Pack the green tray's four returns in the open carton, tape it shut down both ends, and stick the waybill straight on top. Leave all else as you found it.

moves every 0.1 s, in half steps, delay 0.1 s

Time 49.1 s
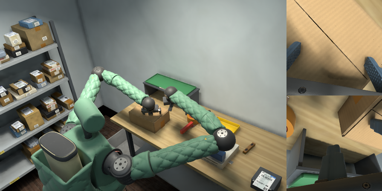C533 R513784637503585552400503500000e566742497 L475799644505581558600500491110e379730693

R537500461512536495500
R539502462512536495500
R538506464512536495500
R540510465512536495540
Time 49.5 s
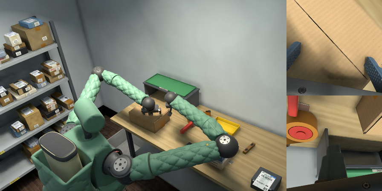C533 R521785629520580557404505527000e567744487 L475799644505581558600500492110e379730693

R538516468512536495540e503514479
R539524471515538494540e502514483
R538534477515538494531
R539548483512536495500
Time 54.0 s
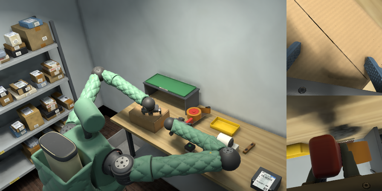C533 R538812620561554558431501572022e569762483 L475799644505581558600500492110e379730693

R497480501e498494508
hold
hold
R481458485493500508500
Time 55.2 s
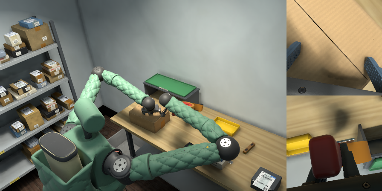C533 R523777610540583540429501570022e565739481 L475799644505581558600500492110e379730693

R452422526478496524500e486454567
R451428535478496524500e485462581
R451430544478498524500e483464589
R451434548478498524500e480468594
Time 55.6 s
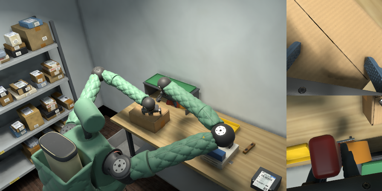C533 R514762615522595524427500568022e562729494 L475799644505581558600500492110e379730693

R449436552478498524500e477470597
R448440554478498524500e474476602
R447444555480496521500e470480600
R444448561480496521500e466484604
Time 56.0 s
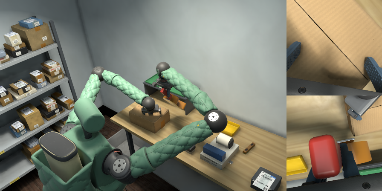C533 R504750625503600505426498567022e557721513 L475799644505581558600500492110e379730693

R443456562482498520500e464488603
R441462566483498518500e459486600
R438468571484498516500e446466594
R435476576485500515500e441470595
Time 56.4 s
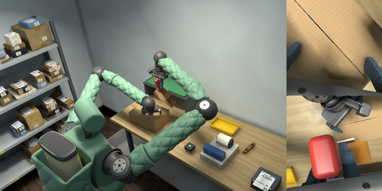C533 R492741639487599489425497566022e549717533 L475799644505581558600500492110e379730692

R431480581488500514500e440486602
R428490577492500511500e443504603
R425492575492498511500e441510604
R421494569492498510500e439512599
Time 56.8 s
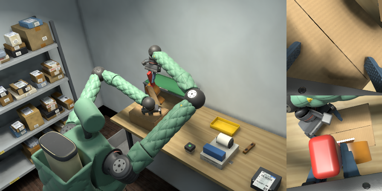C533 R478738656477595479425496566022e537712553 L475799644505581558600500492110e380730692

R416496566492500510500e436516595
R410496560493500508500e433518593
R408496555493500508500e431514585
R406498551494500506500e429514580
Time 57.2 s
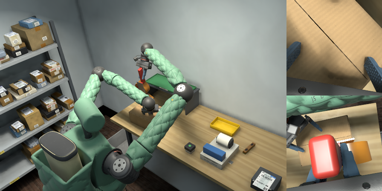C533 R460737670470591472425495565022e524713571 L475799644505581558600500492110e380730692

R405500548494500506500e426516576
R408506543494500506500e428520572
R415516538494500506500e436530567
R441544525491500504500e460544553
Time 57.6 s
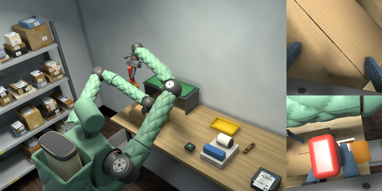C533 R440738681466588467425495565022e509714586 L475799644505582558600500492110e380730692

R465574510489500503500e481554542
R481592501489502503500e498560533
R488592498489502503500e503564529
R495558497e499544522
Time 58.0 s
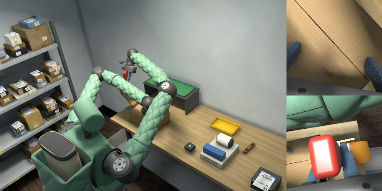C533 R430753685464585461425499566022e505723593 L475799644505581558600500492110e380730692

R499520497497500501500e496526516
R500494496e494512511
Re494512511
hold
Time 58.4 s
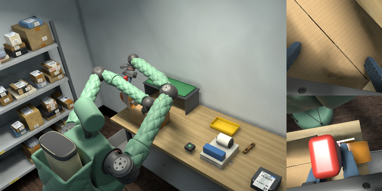C533 R430761685464583458425500566022e505727595 L475799644505582558600500492110e380730692

R501494498499500502500
R504500493
R511508483503500499500
R519512478
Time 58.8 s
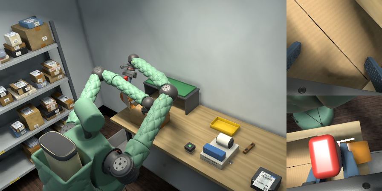C533 R430761685463583458425500566022e506728595 L475799644505582558600500492110e380730692

R520504479503500499500
R518500480
R517496482
R515486485
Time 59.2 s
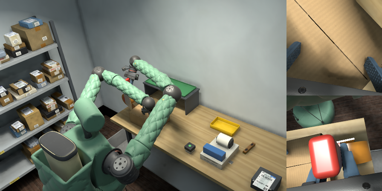C533 R433764681464584459425500566022e511728591 L475799644505581558600500492110e380730692

R510470490
R506456494
R503452495e474478511
R503452495
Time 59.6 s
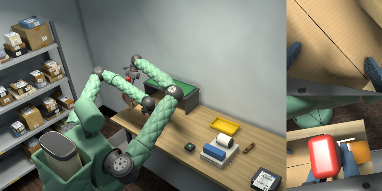C533 R435759680462584461425497566022e513727589 L475799644505582558600500492110e380730692

R505452496
R505456496
R505460496
R508466490
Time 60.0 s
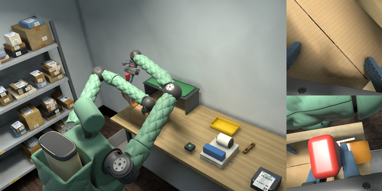C533 R435751680462584461425497566022e511722589 L475799644505582558600500492110e380730692

R512472486
R520482479497500496500
R529490472500500500500
R539496467500500500500
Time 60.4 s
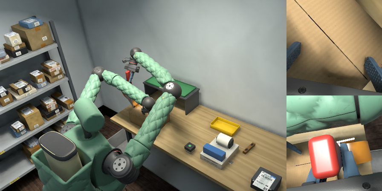C533 R437746678462584461425497566022e512719587 L475799644505581558600500492110e380730692

R540500465498498499500
R533498468502498501500
R531498469504500502500
R528498474504500502500
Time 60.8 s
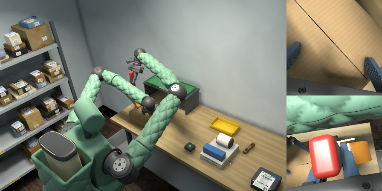C533 R444745672462583460425497566022e519720581 L475799644505581558600500492110e380730692

hold
R503500495502500501500
hold
hold
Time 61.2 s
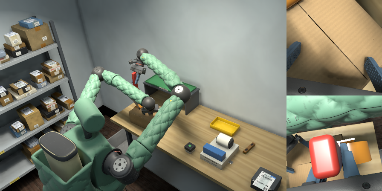C533 R448745668461584461425496566022e523720577 L475799644505581558600500492110e380730692

L485492485496514500463
L473482474492526502500
L464482469490532501500
L467490468490530501500
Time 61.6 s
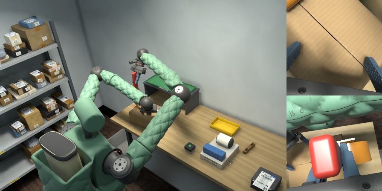C533 R448745669461583461425495566022e523720577 L473798642509583555599500483101e376730693

L470500472492528502500e458514514
L475504475495526502500
L484510484497516501500
R500500496 L493516492
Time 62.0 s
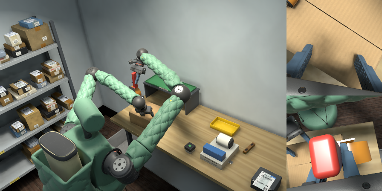C533 R448745668461584461425496566022e523720577 L466798637519586547593500463073e367731696

R512498486503500504500 L497512496
R524498477506500506500 L500506496499500502500
R532500470506500506500
R531500469506500506500
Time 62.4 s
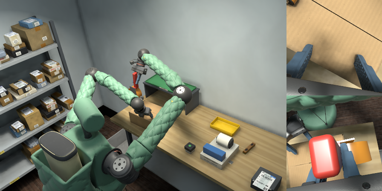C533 R450745666459583463425493566022e526721574 L465799636520586547592500460072e366733696

R531500469506500506500
R530500471506500506500e532514472
R530500471504500505500
R532502470504500505500
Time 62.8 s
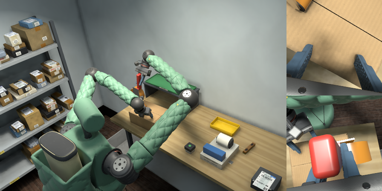C533 R457745661455583466426486565022e534723567 L465799636520586547592500460072e366733696

R532502470504500505500
R532502470504500505500
R531502469506500506500
R534504466506500506500
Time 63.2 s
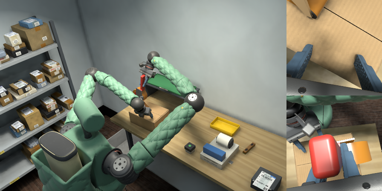C533 R463745655452582469426481565022e540726559 L465799636520586547592500460072e366733696

R539508462508500507500
R542512461510500508500
R544516461510500508500
R544518460508500507500
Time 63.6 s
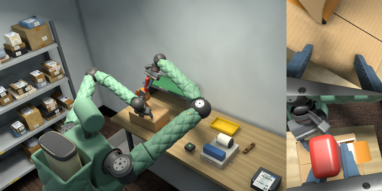C533 R471745648445580475428470563022e549731549 L465799636520586547592500460072e366733696

R545520459506500506500
R544522458507500504500
R543522460507500504500e527530451
R544520458505500503500e524528452
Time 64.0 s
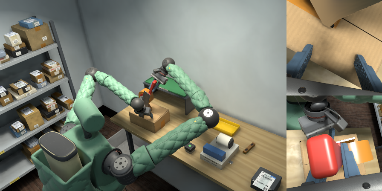C533 R480747641437575482432458560023e557739537 L465799636520586547592500460072e366733697

R545518459506500501500e522528451
R543518460506500501500e521530454
R545516459507500504500e520530452
R544516458506500506500e518530451
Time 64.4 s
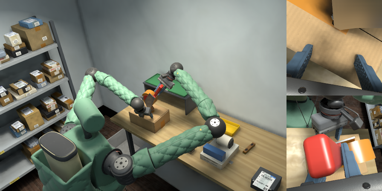C533 R489750633431571488436448557024e563746524 L465799636520586547592500460072e366733696

R545514459506500506500
R543514460506500506500
R542512461506500506500
R542512461506500506500
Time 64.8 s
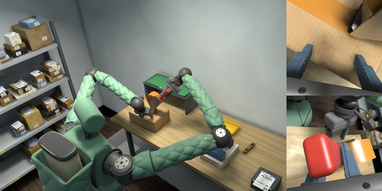C533 R498753625425566493441439552024e567753511 L465799636520586547592500461072e366733696

R543510460507500508500
R543510460509500509500
R542510461509500509500
R538508464507500508500e504524459
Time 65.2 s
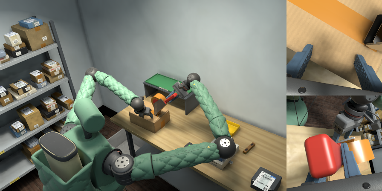C533 R507756616420560497446431548024e569761499 L465799636520586547592500461072e366733696

R531508469506500506500e503520465
R526508473506500506500e502520476
R523508478505498503500e501514482
R520508481504500505500
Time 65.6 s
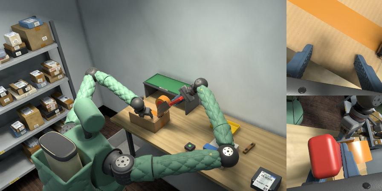C533 R514758610416554501451424543022e570765489 L465799636520586547592500461072e366733697

R519508483504500502500
R516508484504500505500
R511506488507500508500
R508510489507500508500
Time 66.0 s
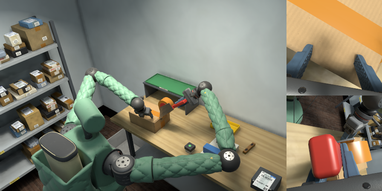C533 R519760606415552502453422541022e570768484 L465799636520586547592500461072e366733696

R508512490506500506500
R507512492506500506500
R499514497
R492518502504500505500
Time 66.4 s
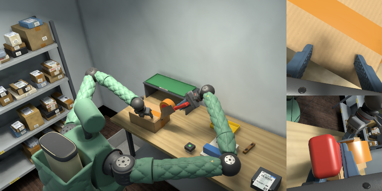C533 R521764604413549504456419538022e570771480 L465799636520586547592500461072e366733696

R490522506503500504500
R492526507
R493532505
R491532504
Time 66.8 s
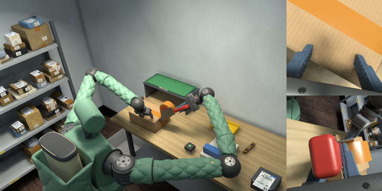C533 R521769605413549504456419539022e570773480 L465799636520586547592500461072e366733696

R491526504503500504500
R489514508500500500500
R485502510498500499500
R482492513497500496500
